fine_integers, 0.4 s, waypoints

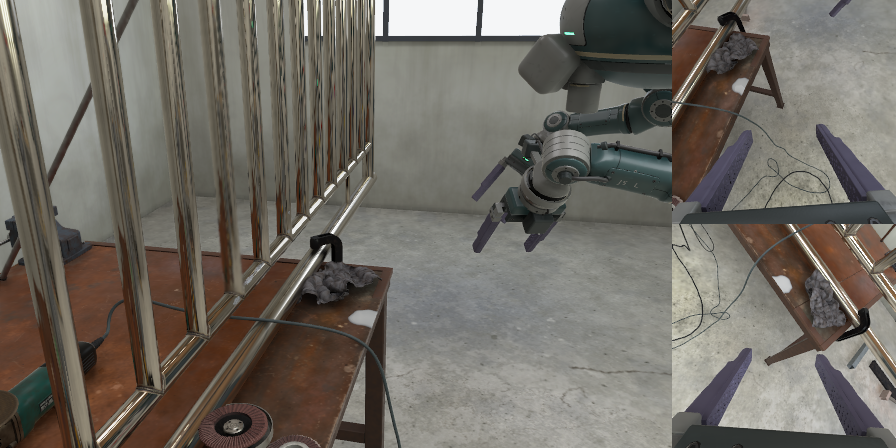R 185 -292 955, 62 17 -77, 60 -73 32, 80. L 218 78 1009, 19 -58 -79, -97 -25 -5, 80. Camera 397 1006 1379, 10 -93 -34, -99 -11 -1
18488,-29173,95504,26461,11169,10358,8000,21805,7795,100936,21021,-16611,7615,8000

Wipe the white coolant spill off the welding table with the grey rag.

18501,-29180,84811,26461,11188,10355,8000,21803,7776,90225,21019,-16621,7612,8000
